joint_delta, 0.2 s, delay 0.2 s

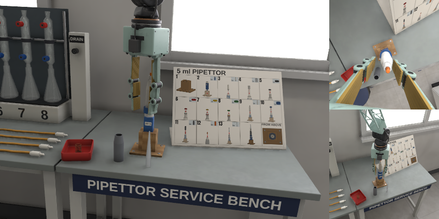R joints -35 45 103 0 32 154, 671 447 171, 0 0 -100, 87 -49 0, 58. Torso joints 145. Base. Camera 834 -448 430, -10 95 -29, 99 12 5

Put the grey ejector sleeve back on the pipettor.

R524466603506433317496 B500500500
